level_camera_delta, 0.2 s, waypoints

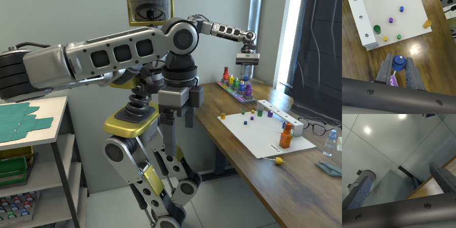R 12 282 471, 0 100 0, 38 0 92, 110. L 365 403 1217, -13 85 -51, -97 0 25, 24. Base. Camera 569, -2 44 90, 100 3 0

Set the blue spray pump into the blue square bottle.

R500500500 L509495555479463502477 B500500500
